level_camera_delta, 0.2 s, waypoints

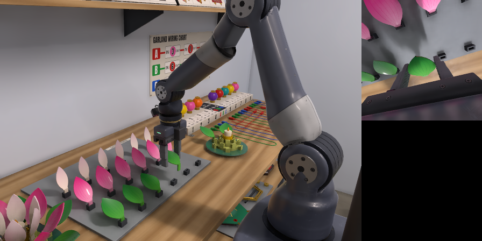R -14 445 860, 4 100 -3, 58 0 82, 55. Base. Camera 525, 1 34 94, 100 -4 0

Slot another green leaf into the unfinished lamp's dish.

R534481533500524500495
